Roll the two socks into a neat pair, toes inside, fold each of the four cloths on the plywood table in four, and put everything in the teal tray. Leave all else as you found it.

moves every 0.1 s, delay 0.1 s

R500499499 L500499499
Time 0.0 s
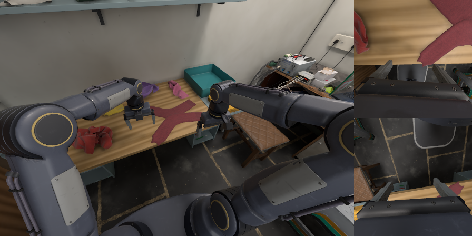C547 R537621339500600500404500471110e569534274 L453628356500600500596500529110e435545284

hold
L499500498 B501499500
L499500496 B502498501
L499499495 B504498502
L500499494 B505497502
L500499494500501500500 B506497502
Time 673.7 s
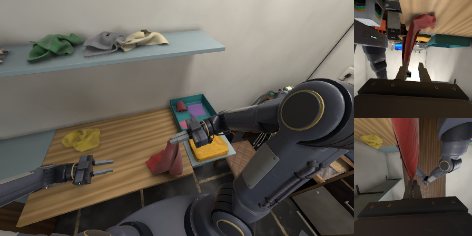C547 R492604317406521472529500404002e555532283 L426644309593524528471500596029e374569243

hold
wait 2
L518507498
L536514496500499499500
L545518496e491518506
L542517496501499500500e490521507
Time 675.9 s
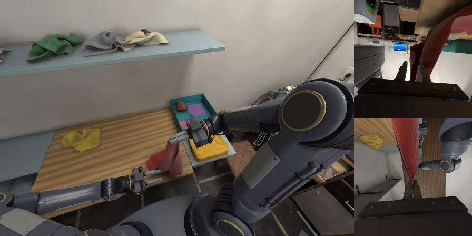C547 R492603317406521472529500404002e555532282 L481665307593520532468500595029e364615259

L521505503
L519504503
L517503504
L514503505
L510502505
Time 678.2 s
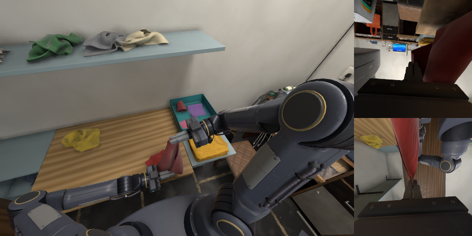C547 R492603317406521472529500404002e555532282 L495668311593520532467500595002e370636266

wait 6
R500498503500505497500 L495496501499500502500
R500496508499510494500 L491492503498500504500
R500495510499513493500 L489490503498501505500
R501496510499513493500 L489490504499501505500
R501496511499513493500 L488489505499500505500
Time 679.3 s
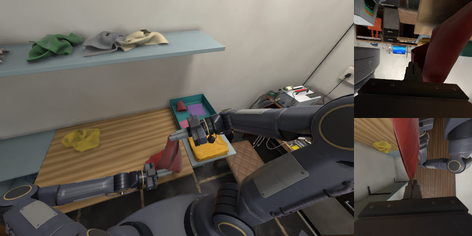C547 R491602320405528485515497401002e565533275 L491666312591526531468501595002e368626268

R501496511499514493500 L488489504498500504500
R500496511499514493500 L488489504498500504500
R501495511499515492500 L487488504498500505500
R501496511499515492500 L487488504498501506500
R502496511499515492500 L488488504498501505500
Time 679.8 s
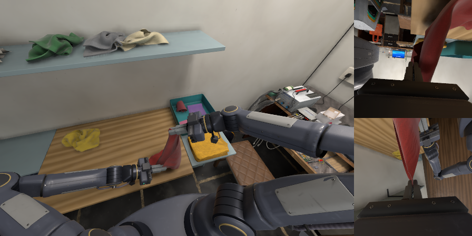C547 R491600326409541508489495401002e583540265 L484660314589535529468501595002e369603271

R502496512499515492500 L487488505498500505500
R502495512499516492500 L487487504499500505500
R502496510499516492500 L487487504499501506500
R502496510499516492500 L487487504498501506500
R502496510499516492500 L487486504498500505500
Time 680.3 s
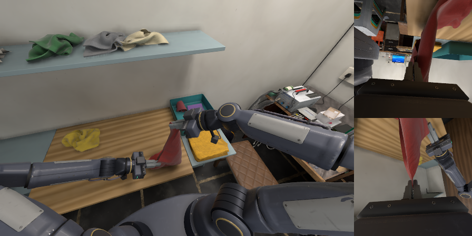C547 R492598334424555533459497409002e585541257 L476653318585546527469501595002e380571270

R502496509498516492500 L487486503498500505500
R502496508496517494500 L487486503498501506500
R503496509494517495500 L488485503498501506500
R503496508493517496500 L488485503498500506500
R502497506492516497500 L488486503498500506500
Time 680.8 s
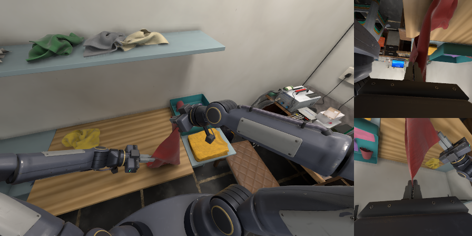C547 R493597339441565548435498424002e578538254 L470646319580555524470502595002e390557265

R503497506491516497500 L488485503497501506500
R503496506491517497500 L488484502497501506500
R504496506492518497500 L488484502498500506500
R504496505492517497500 L488484502498500505500
R504497504492517497500 L488484501498501505500
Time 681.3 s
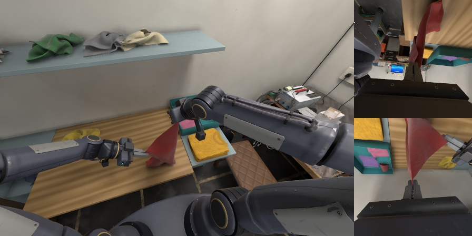C547 R495595343463577552414492450002e572535259 L462637321573565521470503595002e401544256

R504497503492517497500 L489484501498501506500
R504497502492517497500 L489484501498501506500
R504497502491517496500 L489484501498501506500
R503498502491517496500 L489484500497500506500
R503498501492517497500 L490484499498500506500
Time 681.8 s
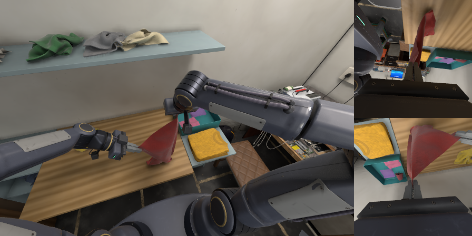C547 R497594345483586548403493477002e570534269 L457629322567572518471504596002e406540251

R504497499492517497500 L490483499498501506500
R504496498492517496500 L490483499498501506500
R503497499492517496500 L490484499497500506500
R503498498492517497500 L490483499498500506500
R503498497492517500500 L491483498498501506500
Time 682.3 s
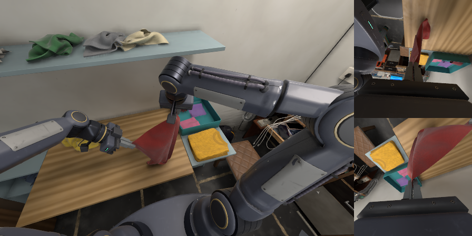C547 R498592345503593536401499512002e565535286 L451620322558581514470505595002e411537244

R502497496493517502500 L491483498498501506500
R502497496493517503500 L491483498497501506500
R502498496493517504500 L492483497497500505500
R501498496493517504500 L492483497498500505500
R500497495494516504500 L492483497498501506500
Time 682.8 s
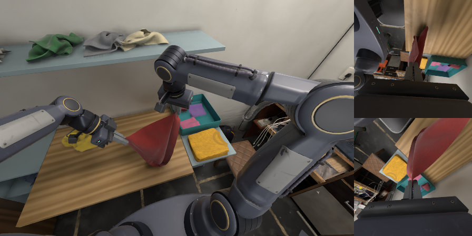C547 R499592343507597522408498540002e563536291 L446612321550586510471506595002e412536242

R500497495494516504500 L492483497498501506500
R501498495494516505500 L493483497498501506500
R500498495494515504500 L493483497498500505500
R500497494494516504500 L494483496498500505500
R500498494494515504500 L493484496498501505500
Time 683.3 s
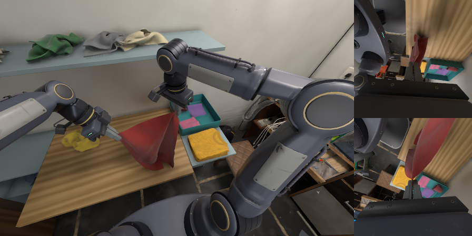C547 R499590341505599510424497564002e562537293 L442603320541591506471507595002e414535240

R500498494494515504500 L494484496498501505500
R499498494494515504500 L494484497498501505500
R499498494494515504500 L494484497498500505500
R499498494494514504500 L494485496498500505500
R499497494495513503500 L496486496498500505500
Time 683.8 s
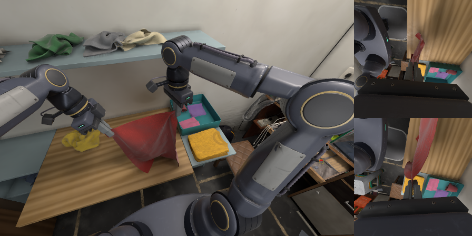C547 R498590338498600497446502584002e562537293 L438594318532595502471507595002e414535239

R499498495497509502500 L498490497
hold
hold
hold
hold
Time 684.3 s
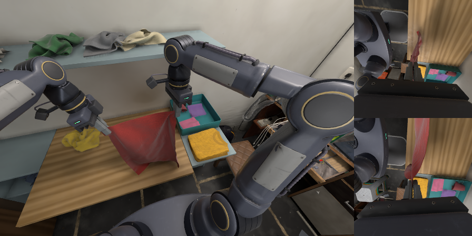C547 R498589337496600494453503588002e562537293 L437592318529596501471508595002e415535239

R499499497498505501500 L498494498499501502500
R498498495495511503500 L496488497498501504500
R498498494494514504500 L496485496498500505500
R499498494495513503500 L496486496498500504500
L498491497499500503500
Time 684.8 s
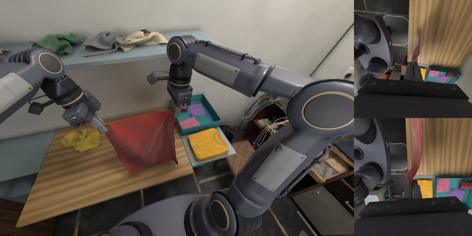C547 R497589335490599488469508595002e563536292 L435587317523597498471509595002e415535240

R499499498499503501500 L499496499
hold
R500499499500500500500
hold
hold
